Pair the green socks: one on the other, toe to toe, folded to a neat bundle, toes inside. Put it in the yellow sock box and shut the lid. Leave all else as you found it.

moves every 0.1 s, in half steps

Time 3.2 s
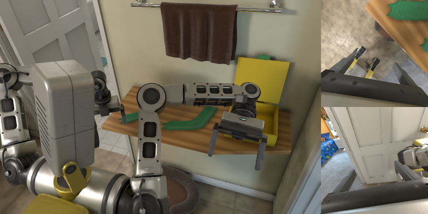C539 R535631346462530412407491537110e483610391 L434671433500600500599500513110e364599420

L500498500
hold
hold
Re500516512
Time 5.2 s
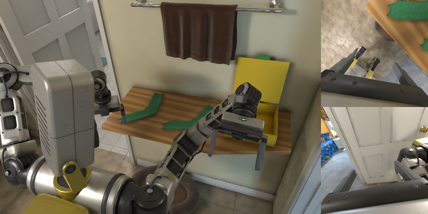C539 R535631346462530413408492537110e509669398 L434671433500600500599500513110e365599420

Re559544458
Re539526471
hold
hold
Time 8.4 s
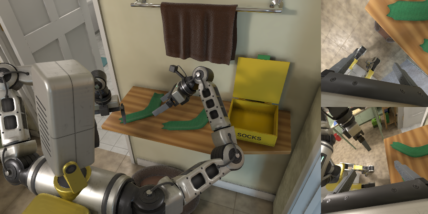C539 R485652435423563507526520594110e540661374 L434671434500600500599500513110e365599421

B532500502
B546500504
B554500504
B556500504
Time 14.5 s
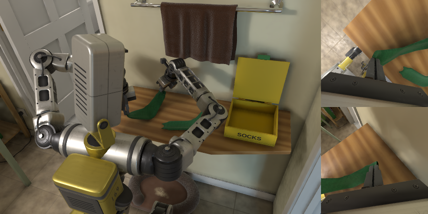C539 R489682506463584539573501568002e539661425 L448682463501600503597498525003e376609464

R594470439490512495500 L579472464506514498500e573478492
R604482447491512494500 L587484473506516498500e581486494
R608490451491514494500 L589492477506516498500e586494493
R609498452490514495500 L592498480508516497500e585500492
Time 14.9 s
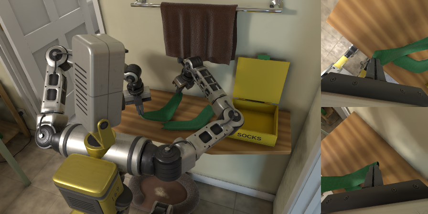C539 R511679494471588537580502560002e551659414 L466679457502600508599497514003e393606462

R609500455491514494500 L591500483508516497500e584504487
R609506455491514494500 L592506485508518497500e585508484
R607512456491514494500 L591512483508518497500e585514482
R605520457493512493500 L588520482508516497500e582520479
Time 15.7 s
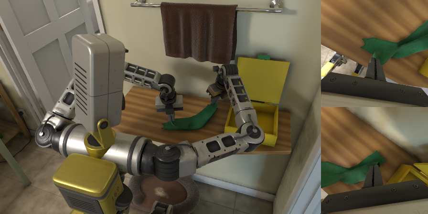C539 R549685478483593532589500546002e562659393 L498685451506599516600495493003e426613454

L509506499
R500500500 L500500500
hold
hold
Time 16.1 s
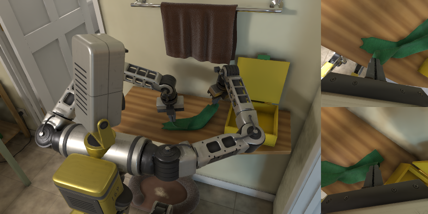C539 R551686477484593532589500546002e562659392 L499686450506599516600495493003e427613454

R498500501
hold
hold
hold
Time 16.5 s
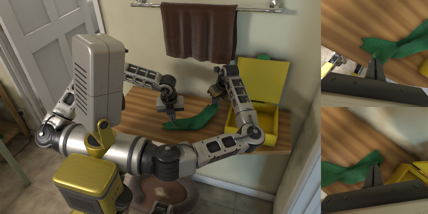C539 R550686478484593532589500546002e562659392 L499686450506599516600495493003e427613454

hold
hold
hold
hold
hold
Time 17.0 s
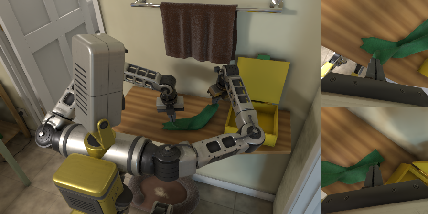C539 R550686478484593532589500546002e562659392 L499686451506599516600495493003e427613454

R494518513 L494518513
R488540526 L487538527
R483554537 L483552537
R482554539 L482552539
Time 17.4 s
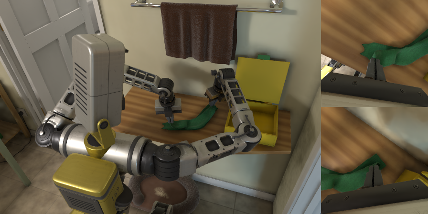C539 R548693482483593532589500546002e561661395 L497693455506599516600495493003e425616457

R482546535 L483546537
R485538528 L486536530
R492520517 L491520515
hold
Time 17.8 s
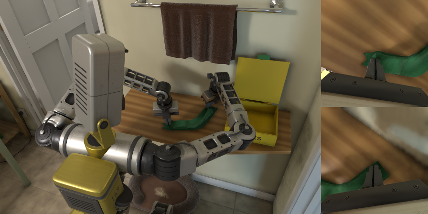C539 R545701488483593532589500546002e558664400 L494700461506599516600495493003e424620461

L500500500
hold
R500500500
R500498500499498498540 L500498500500500500540
R503486501495490496540 L500488500497500499540
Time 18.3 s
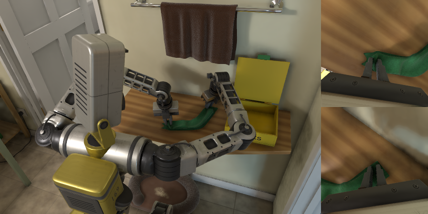C539 R545700488484594531588500547027e558664400 L494700461506599516600495493028e424620461

R504474502489482493536 L497478499494500499540
R506478501481468488500 L491482501485500498518
R510490501475456487500 L487496499477500498500
R511508503474452488500 L488520500480498498500
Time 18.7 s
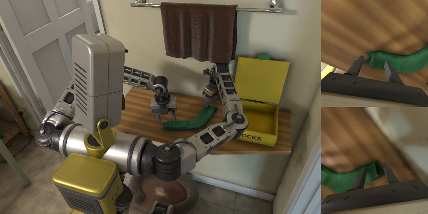C539 R547697489485598516576501565048e554659409 L492697461507600506600493494060e420621464

R511524503475456490500 L493536500487500499500
R508538502481468493500 L497538499493500500500e501518509
R504540502491482496500 L499528498
R502528499496494498500 L499514498
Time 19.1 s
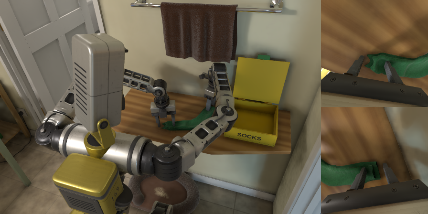C539 R548703489488599499559508580048e547658419 L491704461508600500600492495060e419625466

hold
hold
hold
hold
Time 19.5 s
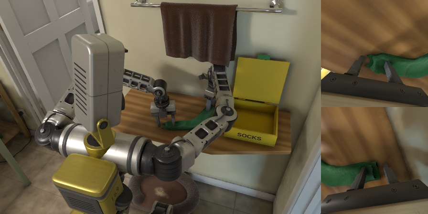C539 R548704489489599499559507581048e546658419 L491704461508600500600492495060e419625466

hold
hold
hold
hold
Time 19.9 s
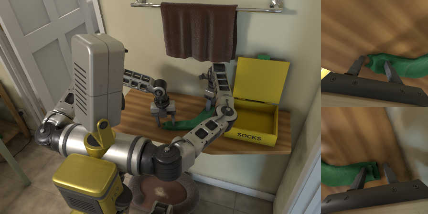C539 R548704489489599499559507581048e547658419 L491704461508600500600492495060e419625466

hold
hold
hold
hold
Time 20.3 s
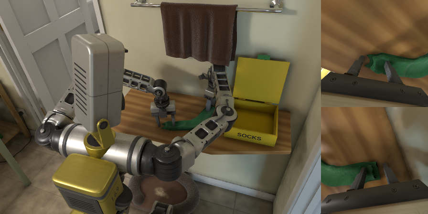C539 R548704489489599499559507581048e547658419 L491704461508600500600492495060e419625466

hold
hold
hold
hold
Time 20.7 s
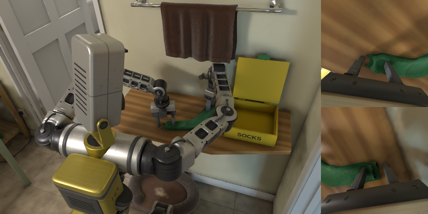C539 R548704489489599499559507581048e547658419 L491704461508600500600492495060e419625466

hold
hold
hold
hold
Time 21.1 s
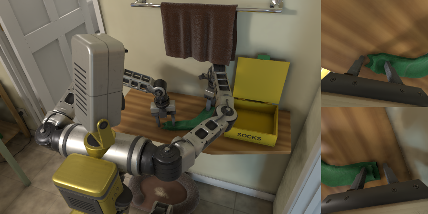C539 R548704489489599499559507581048e547658419 L491704461508600500600492495060e419625466

hold
hold
hold
hold
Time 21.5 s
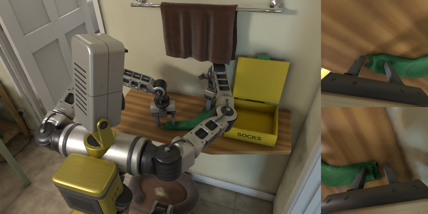C539 R548704489489599499559507581048e547658419 L491704461508600500600492495060e419625466

hold
L518510498500500500460
L532510499500500500460
L536510497500500496460
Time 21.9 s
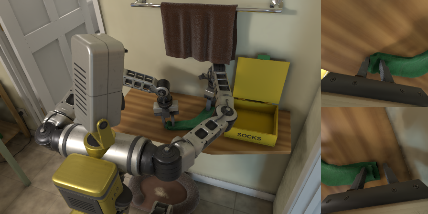C539 R548704489489599499559507581048e546658419 L495704461507600500600493495030e422627465

L516508499499500498490
R502508499498500501500 L507508500500500500490
L506502498500498500490
L514482496501486494494
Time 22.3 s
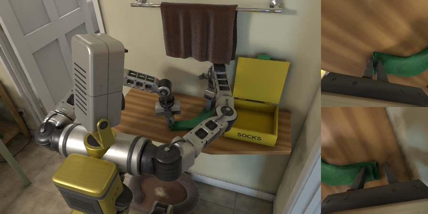C539 R548704489489599499558507581048e546658419 L497704461508600500600492495010e424627465

L527458495504474488495
L545442493507464481500
L560442493507458477500
L572464502505456473500
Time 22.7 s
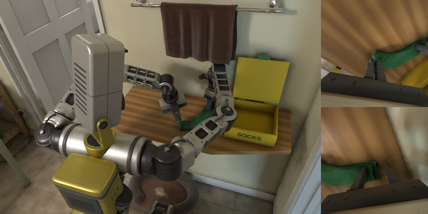C539 R548704489489599499558507581048e546658419 L508692459522597508595477522005e425621460

L576492511503458475490
L562522516503470482500e538514478
L539536513501484490500e529520486
L518528510
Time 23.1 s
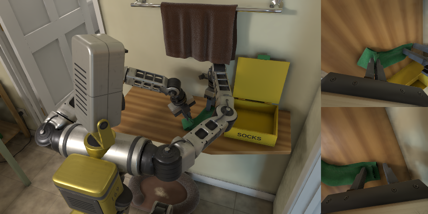C539 R548704489489599499558507581047e546659419 L519696462530594514586466539005e432623456

L505512504
L501502502
hold
R499508498500500500460 L503502501499500498521
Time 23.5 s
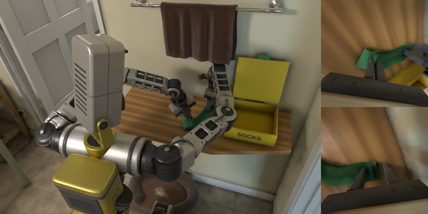C539 R548704489489599499558507581046e546659419 L519697462531594514586466539007e433624456

R491508486500500500460 L512502504501500494500
R481508474498502501468 L524500511505500490500
R485510476 L537500517508500486500e508514502
R490510485 L542500521508500483500e509524506
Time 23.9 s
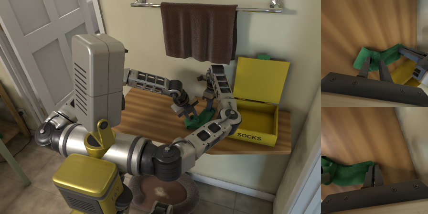C539 R546703485489599499559507581004e550660415 L525697465539591518582458538026e434625456

R496508493 L538496519507500484500
R496504493500502500500 L529486512506500487500
R491486486501510494500 L507464503
R484464479501518490500 L480448491
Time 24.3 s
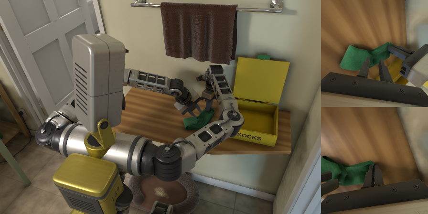C539 R544701483492600500562506578004e551660413 L528692467545587521579450536026e434626456

R477444467503526486500 L447452476500504504500
R472438459505530482500 L423468464501508509500
R467442452505530482500 L410482455500510512500
R461452449507530484500e521456466 L406490453500512514500e465472505
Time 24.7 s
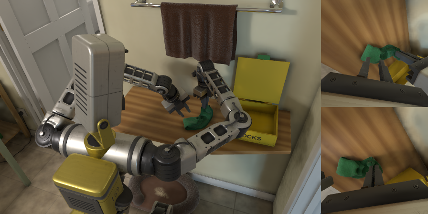C539 R538689474504600504577494563004e555656407 L512685459541589519584455531026e423615458

R453468447508532486500e518452468 L404496452497514518500e444462505
R445484447508532486500e509458478 L402496453497516518500
R439508456508526486500e502472492 L402498453497516518500
R441530466507522489500 L406502453498516520500
